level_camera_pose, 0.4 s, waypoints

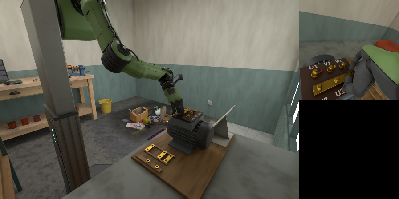R 150 280 602, 30 95 -10, 2 -11 -99, 8, tips 18 31 106, 18 62 107, 7 45 63, -10 43 55. Base. Camera 469, 0 32 95, 100 1 0
R537570400530595490502489401008t500500500i500500500m500500500r500500500 B500500500

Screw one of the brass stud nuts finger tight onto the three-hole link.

R537570400511599492579486441008t500501501m500499510r500498508
